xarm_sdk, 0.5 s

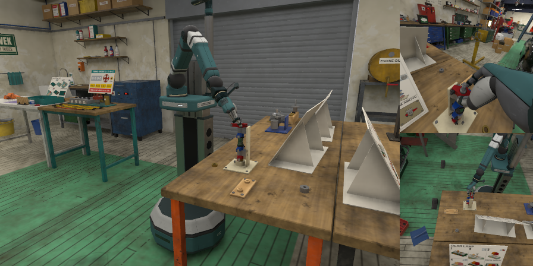R 327 602 203, -25 47 -85, 88 47 0, 12, tips 16 29 124, 15 68 125, 6 45 64. Base. Camera 1346 1147 471, -77 -58 -26, -60 80 -2
arm.set_servo_cartesian([327.2, 602.0, 203.0, -179.9, -31.9, 117.9])
arm.set_gripper_position(103)
arm.move_thumb(15.5, 29.5, 124.2)
arm.move_index(15.3, 67.7, 125.2)
arm.move_middle(6.4, 44.5, 63.7)
base.move(0.0, 0.0, 0.0)

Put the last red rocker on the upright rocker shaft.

arm.set_servo_cartesian([334.7, 594.1, 203.5, -179.9, -31.9, 116.9])
arm.set_gripper_position(219)
arm.move_thumb(15.7, 20.4, 124.3)
arm.move_index(15.1, 73.7, 125.2)
arm.move_middle(6.4, 43.5, 69.7)
base.move(-0.2, 0.0, 0.0)
